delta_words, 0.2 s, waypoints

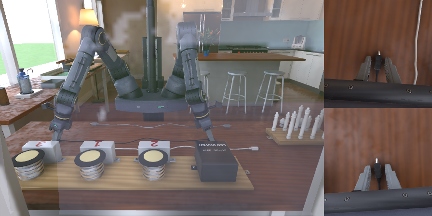R -503 467 824, -39 92 0, 0 0 100, 29. L 231 466 829, 39 92 0, 1 0 -100, 28. Base. Camera 482, 0 35 94, 100 1 0

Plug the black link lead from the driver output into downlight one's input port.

R right 0 ccw 1 close 29 L right 0 tipaway 0 close 28 B500499500
